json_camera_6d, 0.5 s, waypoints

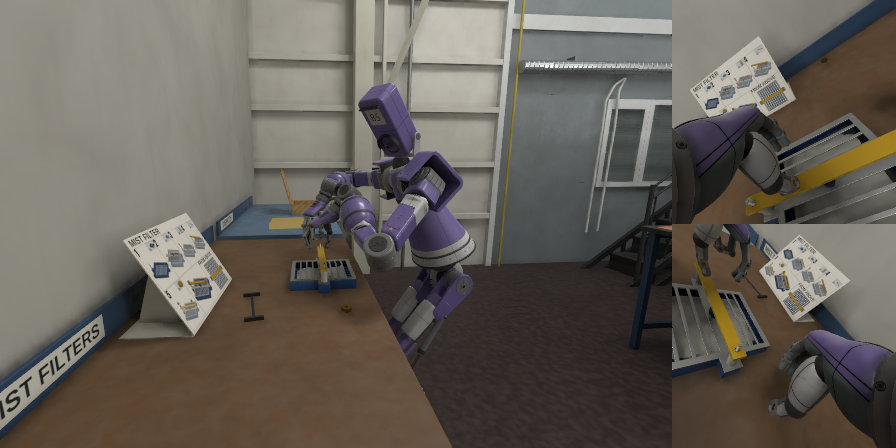R -96 34 1515, 1 98 19, -76 13 -64, 46, tips 15 16 125, 24 77 126, 6 77 126, -10 40 66. L -67 79 1259, -6 98 21, 98 2 19, 47, tips 15 -16 124, 24 -78 126, 6 -77 125, -10 -40 66. Base. Camera 465, 0 -98 -19
{"right": {"position": [-0.096, 0.034, 1.515], "rotation": [0.652, 0.143, -0.744, -0.758, 0.133, -0.639], "gripper": 0.046, "thumb": [0.015, 0.016, 0.125], "index": [0.024, 0.077, 0.126], "middle": [0.006, 0.077, 0.126], "ring": [-0.010, 0.040, 0.066]}, "left": {"position": [-0.067, 0.079, 1.259], "rotation": [-0.182, -0.215, 0.959, 0.982, 0.016, 0.190], "gripper": 0.047, "thumb": [0.015, -0.016, 0.124], "index": [0.024, -0.078, 0.126], "middle": [0.006, -0.077, 0.125], "ring": [-0.010, -0.040, 0.066]}, "base": [0.000, 0.000, 0.000]}

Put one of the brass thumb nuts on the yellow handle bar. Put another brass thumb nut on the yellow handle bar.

{"right": {"position": [-0.096, 0.035, 1.514], "rotation": [0.656, 0.145, -0.741, -0.755, 0.134, -0.642], "gripper": 0.046, "thumb": [0.015, 0.016, 0.125], "index": [0.024, 0.078, 0.125], "middle": [0.006, 0.077, 0.126], "ring": [-0.010, 0.040, 0.066]}, "left": {"position": [-0.067, 0.080, 1.258], "rotation": [-0.182, -0.216, 0.959, 0.982, 0.014, 0.190], "gripper": 0.047, "thumb": [0.015, -0.016, 0.124], "index": [0.024, -0.078, 0.126], "middle": [0.006, -0.077, 0.125], "ring": [-0.010, -0.040, 0.066]}, "base": [0.068, -0.018, 0.260]}
